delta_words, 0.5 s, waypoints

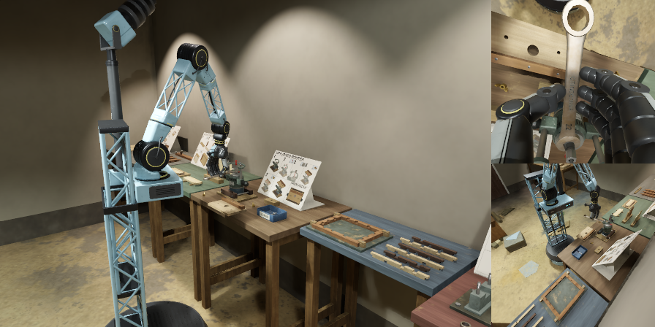R -167 538 2010, -8 100 6, -77 -10 63, 16, tips 0 -23 175, 30 17 178, 0 17 178, -30 16 178. Base. Camera 1564, 0 23 97, 100 1 0

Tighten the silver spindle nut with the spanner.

R right 5 up 4 away 10 tipaway 1 cw 2 close 15t500521491i500489496m500488496r500487494 B500500500
